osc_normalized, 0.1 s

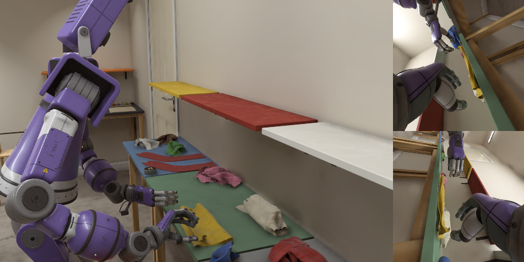R 340 -260 54, 93 0 -36, 17 88 45, 36, tips 15 22 124, 21 72 126, 4 72 125, -13 72 122. L 347 5 55, 100 0 -10, -2 98 -18, 40, tips 15 -20 124, 21 -75 125, 4 -74 125, -13 -75 122. Base. Camera 17 -1287 605, 31 93 -22, 95 -32 -2

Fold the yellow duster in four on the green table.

[-0.006, -0.001, 0.024, 0.014, 0.054, -0.008, 0.27, 0.000, 0.000, 0.000, 0.000, 0.000, 0.000, 0.000, 0.000, 0.000, 0.000, 0.000, 0.000, -0.002, 0.019, 0.022, 0.012, 0.072, 0.000, 0.16, 0.000, 0.000, 0.000, 0.000, 0.000, 0.000, 0.000, 0.000, 0.000, 0.000, 0.000, 0.000, 0.000, 0.000, 0.000]
